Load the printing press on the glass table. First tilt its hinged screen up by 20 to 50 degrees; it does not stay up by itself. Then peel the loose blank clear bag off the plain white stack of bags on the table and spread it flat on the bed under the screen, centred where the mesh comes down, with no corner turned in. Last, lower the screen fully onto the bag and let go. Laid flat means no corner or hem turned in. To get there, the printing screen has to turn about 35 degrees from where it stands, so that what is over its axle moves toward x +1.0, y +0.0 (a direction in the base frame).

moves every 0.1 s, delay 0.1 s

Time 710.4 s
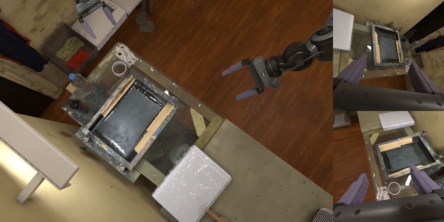C581 R435705367544567441427489433094e414641480 L557682300425562476445462574094e653646375

hold
R504500499 L502500496499499500500
R511500497500499500493 L505501490498498499491
R523500494501498499500 L510503480497496498500
R534499490501498499492 L514503469495493496486
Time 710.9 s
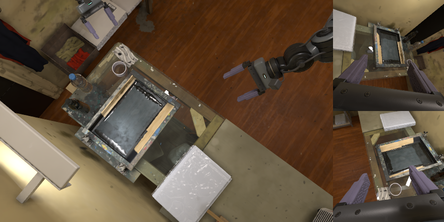C581 R440705365545567442427490432087e415642478 L559683295427562472442465574085e653645375

R543499488501497499500 L519504460493491495500
R549500487501496498493 L522504454491490495491
R550500486502496498500 L523505452491490495500
R551499486502496498494 L523505452491489495492
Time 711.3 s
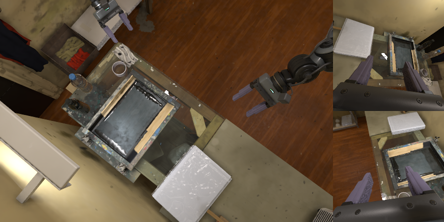C581 R461705360550567446431493428074e418647471 L568685276437563455430478568067e652645370

R551499486501496498500 L523505452491489495500
R551500487501496498493 L523505453491489495491
R551500486502497499500 L523504455491489495500
R551499486502497499494 L521503459492490495500e491505489
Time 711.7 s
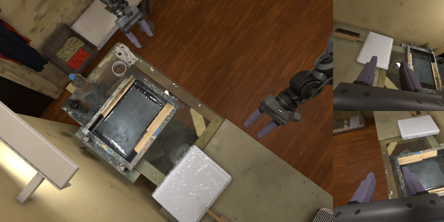C581 R480705354554567449435496425061e422652463 L577687258449560439419491559050e650645366

R549499487501496498500 L516503468494493496500e491505491
R544499488501497498500 L510502479496495497500
R534499491501498499500 L506501489497497498500
R524500494501498499500
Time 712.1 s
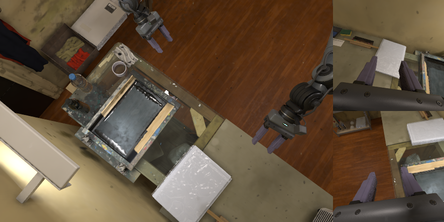C581 R501705349558567454438499421055e429657450 L583688245458558430414500551050e646647362

R513500497
hold
R500500500
hold
hold
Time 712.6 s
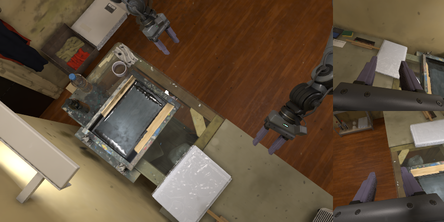C581 R506705348559567455439500421055e432658446 L583688245459557429414500551050e646647362

B504498500
B515491500
B528483500
B539477500
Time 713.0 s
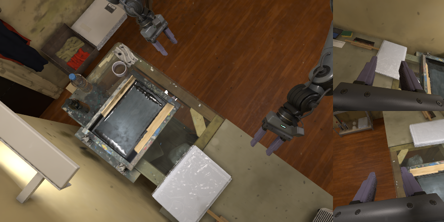C581 R502705346559567455439500421055e430658445 L580688243459557429414501551050e643647361

B545474500
B546474500
B541476500
B531482500
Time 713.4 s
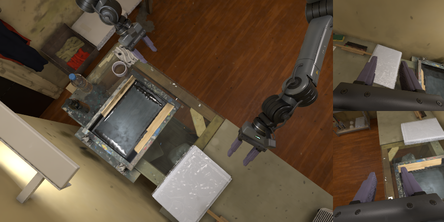C581 R478705336559567455439500421055e405658435 L556688234459557429414500551050e619647351

B518490500
hold
hold
hold
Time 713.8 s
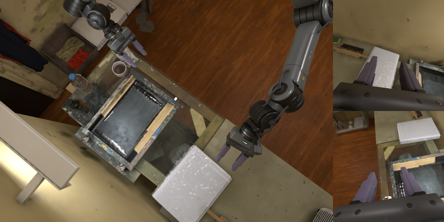C581 R474705334559567455439500421055e400658433 L551688232459557429414500550050e614647348

hold
hold
hold
hold
R500502500 L500502500
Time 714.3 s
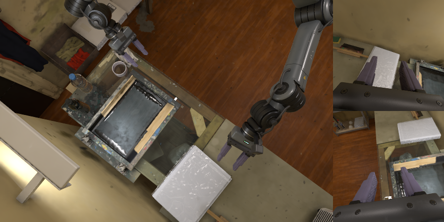C581 R474705334559567455439500421055e400658433 L551688232459557429414500551050e614647349

R500505500e500505500 L500505500e500505500
R500509500e500510500 L500509500e500510500
R500513500e500514500 L500513500e500514500
R500516500e500517500 L500516500e500517500
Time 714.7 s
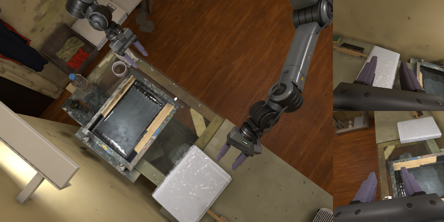C581 R474709334559567455439500421055e400662433 L551692232459557429414500551050e614651349

R500520500e500520500 L500520500e500520500
R500523500e500521500 L500523500e500521500
R500525500e501522501 L500525500e499522500
R500524500e501521501 L500524500e499521500
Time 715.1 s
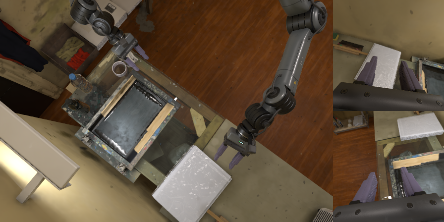C581 R474719334559567455439500421055e401671433 L551702232459557429414500551050e614660349

R500521500e500520500 L500521500e500520500
R500519500e499520500 L500519500e500520500
R500520500e500520500 L500519500e500520500
R500519500e500519500 L500519500e500519500
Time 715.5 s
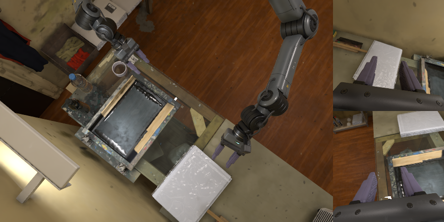C581 R474728334559567455439500421055e401680433 L551711232459557429414500551050e614669349

R500520500e500519500 L500520500e500519500
R500519500e500520500 L500519500e500520500
R500520500e500521500 L500520500e500521500
R500520500e500521500 L500520500e500521500
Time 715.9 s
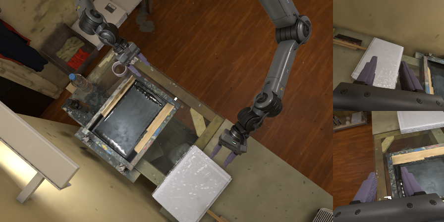C581 R474736334559567455439500421055e401686433 L551719232459557429414500551050e614675349

R500521500e500520500 L500521500e500520500
R500520500e500520500 L500520500e500520500
R500519500e500520500 L500519500e500520500
R500519500e499520500 L500518500e500520500
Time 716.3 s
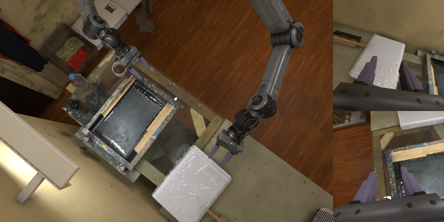C581 R474746334559567455439500421055e401698433 L551729232459557429414500551050e614687349

R500520500e500520500 L500520500e500520500
R500520500e500520500 L500520500e500520500
R500521500e500520500 L500521500e500520500
R500520500e500520500 L500520500e500520500
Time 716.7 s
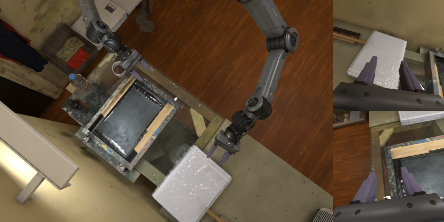C581 R474755334559567455439500421055e401707433 L551738232459557429414500551050e614696349

R500519500e500520500 L500520500e500520500
R500520500e500520500 L500520500e500520500
R500520500e500520500 L500520500e500520500
R500519500e500520500 L500519500e500519500
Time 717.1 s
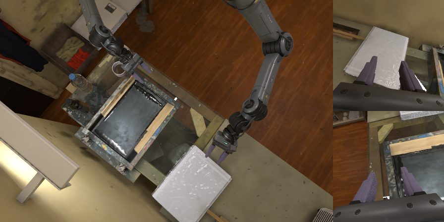C581 R474764334559567455439500421055e401715433 L551747232459557429414500551050e614704349

R500519500e500520500 L500519500e500519500
R500520500e500520500 L500519500e500520500
R500520500e500520500 L500520500e500520500
R500519500e499519500 L500520500e500520500
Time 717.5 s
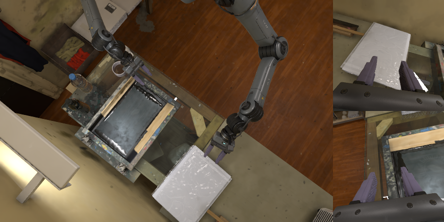C581 R474772334559567455439500421055e401724433 L551755232459557429414500551050e614713349

R500519500e499519500 L500520500e500520500
R500519500e500520500 L500518500e500519500
R500516500e499519500 L500515500e501518499
R500511500e499515499 L500511500e501515499
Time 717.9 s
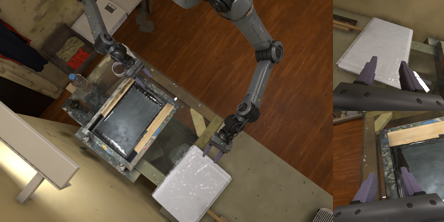C581 R474780334559567455439500421055e401731433 L551762232459557429414500551050e614720349

R500506500e499509500 L500507500e501509500
R500503500
hold
L500501500
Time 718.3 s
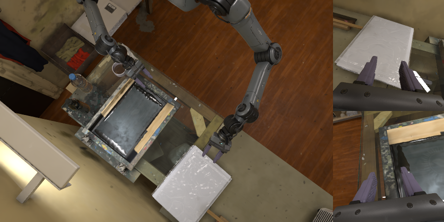C581 R474782334559567455439500421055e400735433 L551765232459557429414500551050e614724349

hold
hold
R504505497
R509511494
R514518491
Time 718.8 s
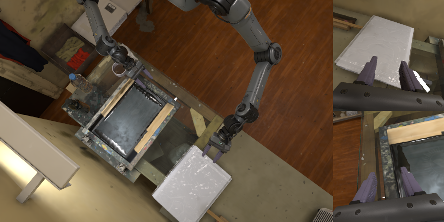C581 R475784333559567455439500421055e402736432 L551765232459557429414500551050e614724349

R517522490
R513522492
R508519495
R504515497
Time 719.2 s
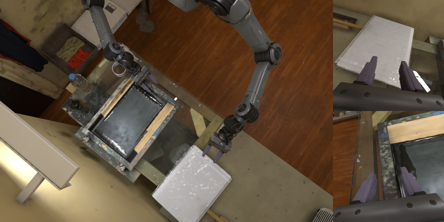C581 R481793329559567455439500421055e408739428 L551765232459557429414500551050e614724349

R502510498
R502505499
hold
hold
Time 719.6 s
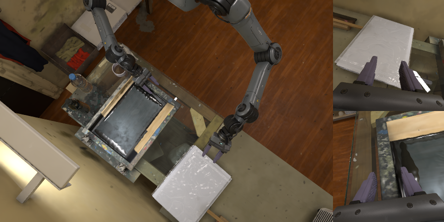C581 R482796329559567455439500421055e409740427 L551765232459557429414500551050e614724349

R499500500500500500460
R499500500500500500460
R500500500500500500460
R500500500
R500500500500500500460
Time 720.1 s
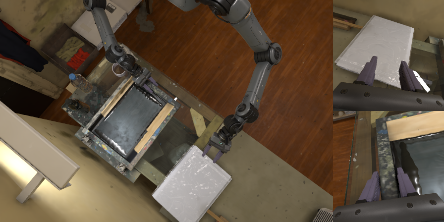C581 R482796329559567455439500421036e409740427 L551765232459557429414500551050e614724349

hold
R499499499
R499490499502500499500
R499479499504500497500
R498469498505500496500
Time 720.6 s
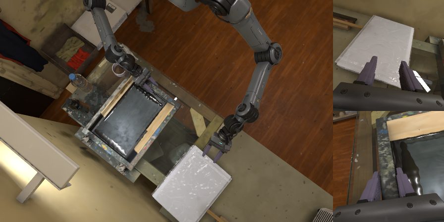C581 R482792329560567457439504421036e408738426 L552765232459557429414500551050e614724349

R498464497506500495500 L498501499500500499500
R496460495507500494500 L493503494499501496500
R495455493508499493500 L487506486497501491500
R493452491509499493500e496482478 L481508479495502487500
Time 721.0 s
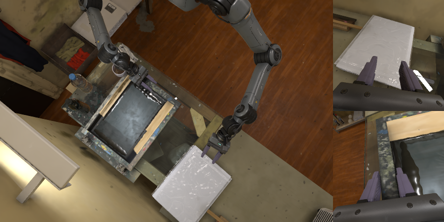C581 R481776327566566465440518422036e405732420 L549766229462559428415507551050e612723345

R492449489509500493500 L477510475495502484500
R490449487510500492500 L476510473494502483500
R488448485510500492500e491462473 L475510473494502483500
R487449482510500492500e486451473 L475512474494502482500e465509477
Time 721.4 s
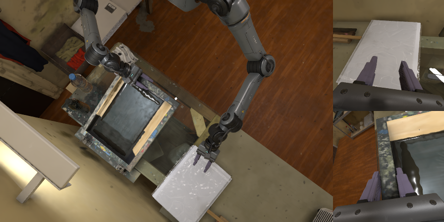C581 R477754322574562475443537426036e403720409 L539771217475561425421533553050e601724332

R485450480510500492500e488448474 L474510473494503482500e463509478
R484452479510500492500e494449475 L474511474495503482500e463503477
R483455478509500493500e499447477 L476510474495502483500e464495475
R483458477508500493500e505449478 L478513477495502486500e466492477
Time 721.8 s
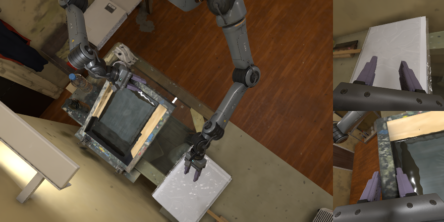C581 R471736315581557483449553433036e400704400 L529775207486560421434554552050e589726325

R483462477508500494500e511451478 L482517481496501490500e469492481
R484468479508500494500e516453479 L488519487498501495500e475495487
R485472480507501495500e522458479 L494519493e483498492
R487477482506501496500 L498516498e490499496
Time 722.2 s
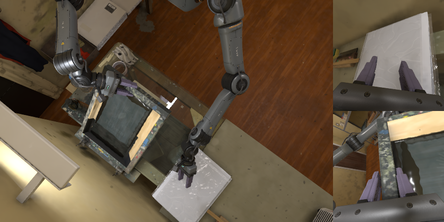C581 R464720306586550491455566440036e404682391 L522782199492557418443565551050e575723316

R490482486504501497500 L499511500e494499498
R494490491 Le497500498
hold
R500500500500500500500
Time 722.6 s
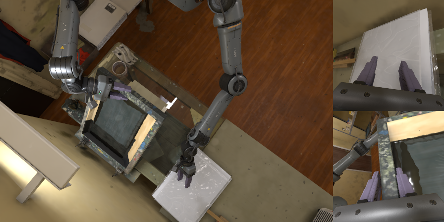C581 R461714301588547492457571444036e414671384 L522785199492557418442564550049e573722315

hold
hold
L496504505
L491504510
L486504513
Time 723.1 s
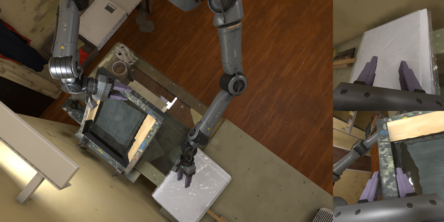C581 R461714301588547492457571444036e414671384 L521785200492557418442564550049e573722315

L485504514
L486504514
L488504512
L493499508
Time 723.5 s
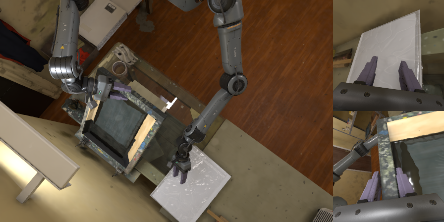C581 R461714301588547492457571444036e414671384 L515785205492557418442564550049e573724316

L496495506
L491494509
L483496514
R500499499 L478499518
